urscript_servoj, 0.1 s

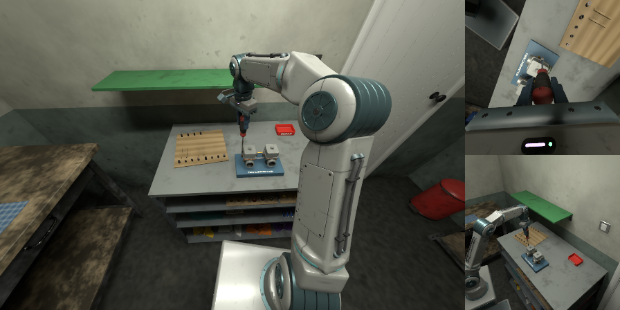R joints -2 24 30 80 -15 78 77, 555 191 290, 4 -4 -100, 71 71 0, 31. Torso joints 510. Camera 3 161 672, 69 9 -72, 13 -99 0
servoj([-0.0262, 0.4166, 0.5193, 1.4030, -0.2635, 1.3647, 1.3442])
rq_move(182)
set_torso([0.510])

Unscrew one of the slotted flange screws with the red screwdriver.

servoj([0.0544, 0.4150, 0.6120, 1.4317, -0.2835, 1.3340, 0.8545])
rq_move(203)
